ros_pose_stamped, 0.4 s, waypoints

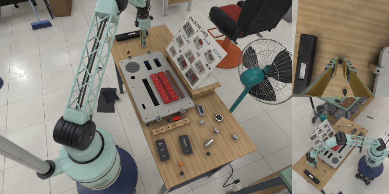R 769 -604 35, 0 0 -100, -100 0 0, 18. Base. Camera -403 -177 1036, 53 -20 -82, -36 -93 0
pose: {position: {x: 0.7694, y: -0.6037, z: 0.0350}, orientation: {x: 0.709, y: -0.706, z: 0.002, w: 0.001}}
gripper: {position: 0.0181}
base: {forward: 0.0000, left: 0.0000, turn_left: 0.000}

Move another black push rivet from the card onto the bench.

pose: {position: {x: 0.7693, y: -0.6037, z: 0.0306}, orientation: {x: 0.709, y: -0.706, z: 0.000, w: 0.001}}
gripper: {position: 0.0083}
